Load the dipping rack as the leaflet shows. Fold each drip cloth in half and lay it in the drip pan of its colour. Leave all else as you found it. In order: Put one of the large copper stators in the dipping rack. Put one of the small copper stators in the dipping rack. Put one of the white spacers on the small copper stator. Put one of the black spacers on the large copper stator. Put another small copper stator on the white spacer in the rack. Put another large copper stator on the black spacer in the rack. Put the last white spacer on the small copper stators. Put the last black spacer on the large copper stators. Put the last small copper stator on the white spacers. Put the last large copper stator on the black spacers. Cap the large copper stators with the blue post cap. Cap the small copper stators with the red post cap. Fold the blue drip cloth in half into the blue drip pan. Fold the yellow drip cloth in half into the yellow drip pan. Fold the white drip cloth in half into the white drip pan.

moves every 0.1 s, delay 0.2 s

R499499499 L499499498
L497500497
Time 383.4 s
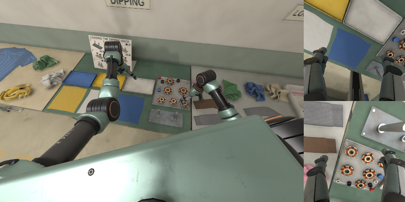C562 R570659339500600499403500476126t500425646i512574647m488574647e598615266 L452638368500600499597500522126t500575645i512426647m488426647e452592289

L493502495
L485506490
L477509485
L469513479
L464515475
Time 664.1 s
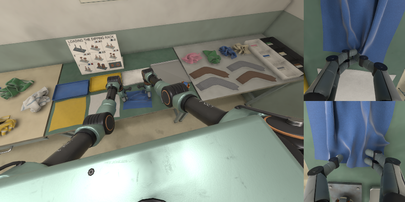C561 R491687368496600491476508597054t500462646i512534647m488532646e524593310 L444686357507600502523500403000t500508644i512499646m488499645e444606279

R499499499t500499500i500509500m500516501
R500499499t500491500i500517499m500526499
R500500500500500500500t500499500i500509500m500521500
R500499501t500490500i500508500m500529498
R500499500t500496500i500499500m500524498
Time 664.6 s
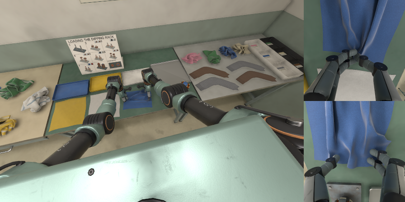C561 R490687368496600492475507597076t500454646i512550646m488543646e524593310 L444686357507600502523500403000t500508644i512499646m488499645e444606280

Rt500488500i500506500m500531495
R501499499t500496500i500501500m500522496
R501499500t500489500i500510500m500526494
R500498500501500500500t500497500i500504500m500503499
Rt500489500i500514500m500495503
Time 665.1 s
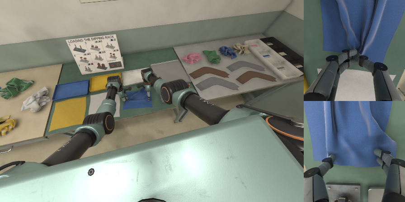C562 R490687369496600492476506597103t500444646i512554647m488572644e524590312 L444686357507600502523500403000t500508644i512499646m488499645e444606279

R501498498t500496499i500511499m500485504
R501498498t500489500i500520498m500496504
Rt500491500i500519497m500503502
Rt500491500i500509499
Rt500495499i500502500m500506500
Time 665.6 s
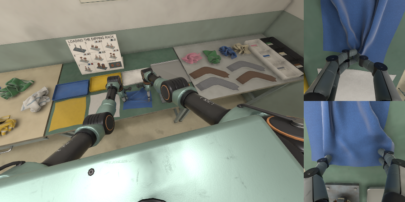C562 R490687369496600493476505597121t500432646i512571646m488568646e524589312 L444686357507600502523500403000t500508644i512499646m488499645e444606279

Rt500496499i500495502
Ri500497501m500506498
Rt500496499m500507497e500495503
Rm500508496
R501499498500500500500t500496498m500509496e500501499
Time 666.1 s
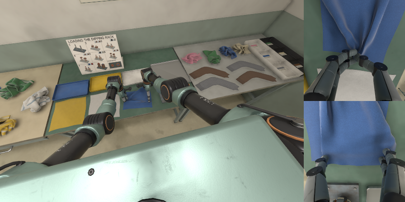C561 R490687370496600494476505597126t500426646i512575647m488570649e523589312 L444686357507600502523500403000t500508644i512499646m488499645e444606279

Re501507496
R501497496e502509494
R501495495m500500499e502515491
R501494495500500501500t500504501i500498500m500494501e503521485
R502494494t500507501i500495500m500491502e503523483
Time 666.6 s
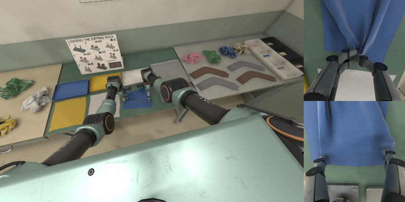C562 R490687369496600494476505597126t500422644i512574647m488579645e524593309 L444686357507600502523500403000t500508644i512499646m488499645e444606279

R503494493501500500500t500509501i500493500m500489502
R503496493t500512500i500489500m500486501
R503498493501500500500t500511500i500489500m500488500
R503499493501500501500t500509500i500489500m500489500
R503499492502500501500t500506500i500490500m500489500
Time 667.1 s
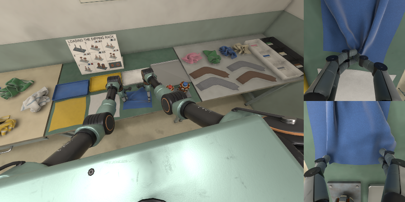C562 R490685367495600495476504597112t500434646i512564647m488563647e525603301 L444686357507600502523500403000t500508644i512499646m488499645e444606279

R503501492t500505500i500489500m500488500
R503502492501500500500t500505500i500489500m500489500
R502503495501500500500t500507500i500489500m500489500
R501504496t500508500i500489500m500489500
R501503497501500500500t500509500i500491500m500495500
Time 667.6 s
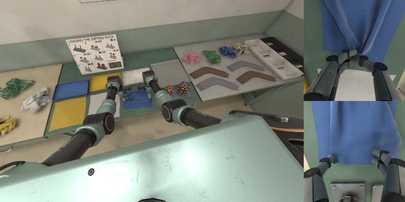C562 R492686364494600497476501597086t500444646i512548647m488547647e526608295 L444686357507600502523500403000t500508644i512499646m488499645e444606279

R501502498t500511500i500495500m500495500
Rt500511500i500497500m500497500
Rt500510500
Rt500504500i500492499m500493499
Rt500501500i500499500m500499500
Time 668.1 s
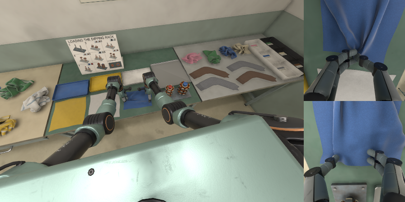C562 R492687363494600498476501597064t500457646i512538647m488538647e526609294 L444686357507600502523500403000t500508644i512499646m488499645e444606279

R501499499t500502500
R501502499t500502500i500503500
R500504500
R500504500
hold
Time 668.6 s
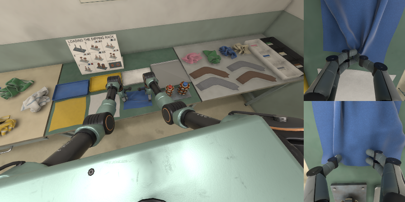C562 R492688363494600498476500597058t500461646i512537647m488536647e526609294 L444686357507600502523500403000t500508644i512499646m488499645e444606279

Rm500503501
hold
Rt500502500m500504501
R501502498
hold
Rm500505501
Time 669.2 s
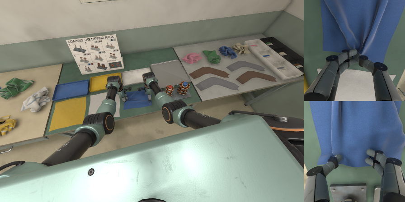C561 R492688364494600499476500597058t500461646i512537647m488535646e526609295 L444686357507600502523500403000t500508644i512499646m488499645e444606280

hold
Rm500505501
Rt500504500i500498500m500502501
R500502499t500505499i500496499m500498500
Rt500510498i500492499m500493499
Rt500514498i500490499m500489499
Rt500510498i500493499m500491499
R501501497t500504500i500496500
Rm500494500
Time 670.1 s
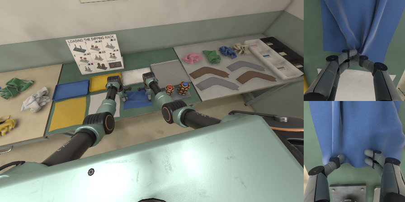C562 R492688364494600499476499597041t500472644i512529646m488532646e526609294 L444686357507600502523500403000t500508644i512499646m488499645e444606279

Rt500497501i500501500m500498500
Rt500494501i500504501m500502501
Rt500492501i500506501m500504501
Rt500493501
Rt500494501m500504501
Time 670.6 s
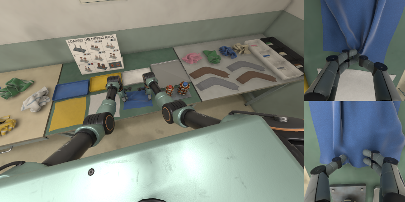C562 R492688364494600499476500597043t500470645i512530646m488530646e526609294 L444686357507600502523500403000t500508644i512499646m488499645e444606279

Rt500498501i500499500m500502501
Rt500501500m500500501
Rt500507499i500494499m500496500
Rt500512497i500491498m500492499
Rt500518495i500487497m500487497
Rt500515496i500488497m500486497
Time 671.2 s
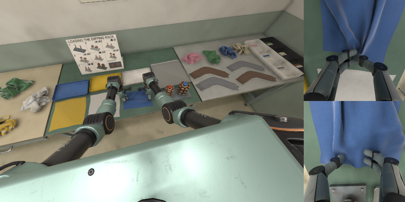C562 R492688364494600499476500597040t500471645i512528646m488530646e526609294 L444686357507600502523500403000t500508644i512499646m488499645e444606279

Rt500510498i500492499m500488498
Rt500503501m500494500
Rt500500502i500499501
Rt500496502i500502501m500502501
Rt500492503i500506502m500506502
